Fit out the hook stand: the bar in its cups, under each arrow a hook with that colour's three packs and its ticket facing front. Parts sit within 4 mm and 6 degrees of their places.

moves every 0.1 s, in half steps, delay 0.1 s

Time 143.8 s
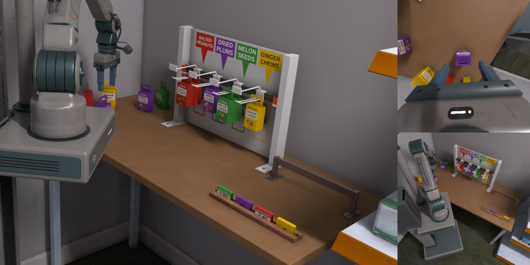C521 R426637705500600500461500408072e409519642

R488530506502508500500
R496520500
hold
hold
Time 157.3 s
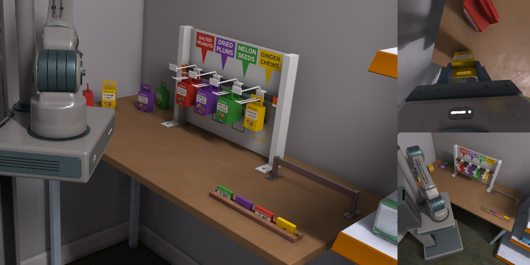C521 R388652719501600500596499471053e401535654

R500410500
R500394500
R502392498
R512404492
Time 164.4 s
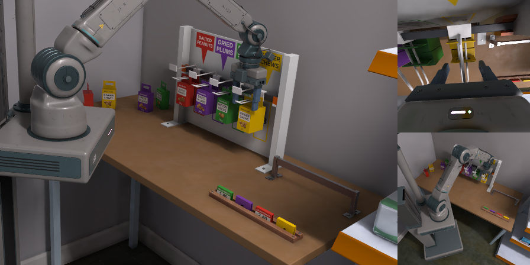C521 R544622638501600500569500428072e471518612

R419494451500502500500
R422498481500504502500
R420502523500506502500
R417504553500506500500
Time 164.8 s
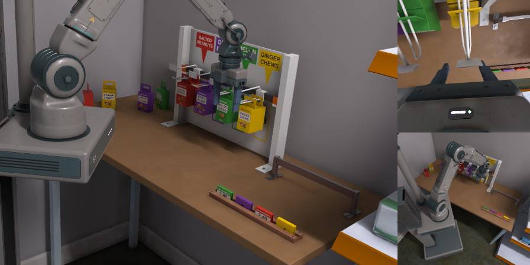C521 R530621630501600500568500427072e462511607

R413504569500508500500
R411504571500508502500
R413504569500508502500e452490527
R413504569500508500500
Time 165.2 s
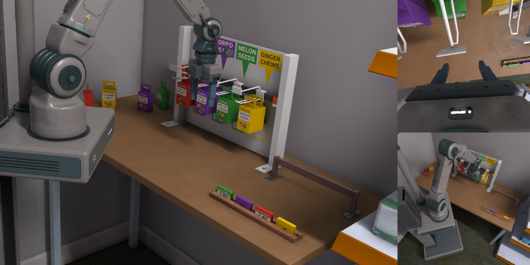C521 R509622645500600501564500423072e450507612

R413504571500508500500
R413504569500508500500
R413504569500508502500
R413504569500508502500
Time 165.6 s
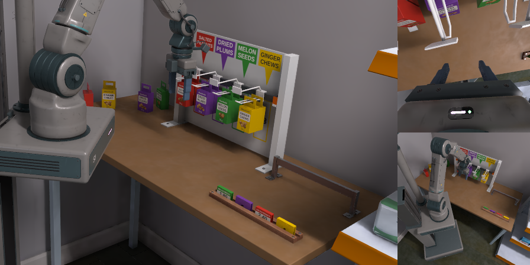C521 R493623658501600500559500419072e443506616

R415504569500508500500
R415506569500508500500
R413506571500508500500
R415508573500508500500
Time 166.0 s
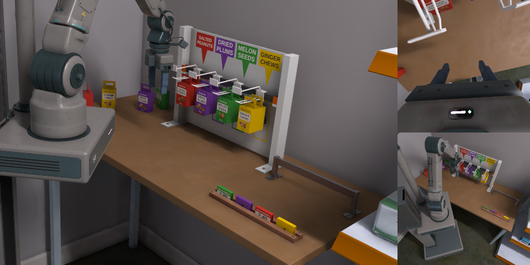C521 R474624673501600500554500416072e435507621

R417508573502508500500
R417510573502508500500
R419510575500508500500
R419512577500508502500
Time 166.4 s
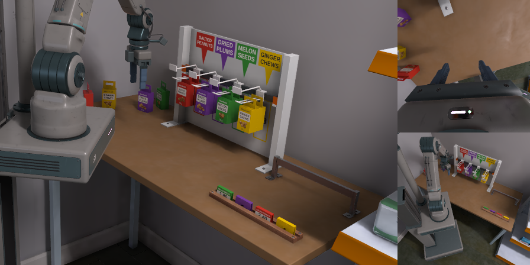C521 R456626689501600500549500413072e427510629

R421512577500508502500e459532547
R423514577502510500500
R421514579502510500500
R423516579502508500500
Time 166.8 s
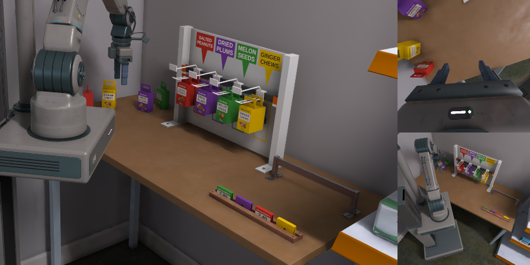C521 R439629706500600500543500410072e418517639

R425516579500508500500
R423516579500508500500
R423516581502508500500
R425516579502508500500
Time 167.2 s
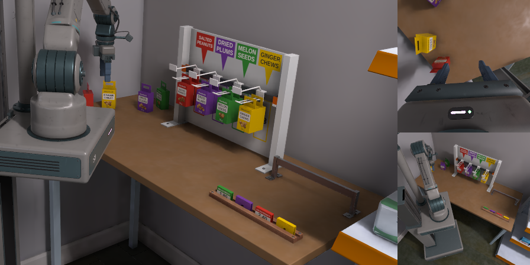C521 R422632723501600500537499407072e410527649

R431520569500508500500
R443524557500506500500
R466528536502504502500
R486528516
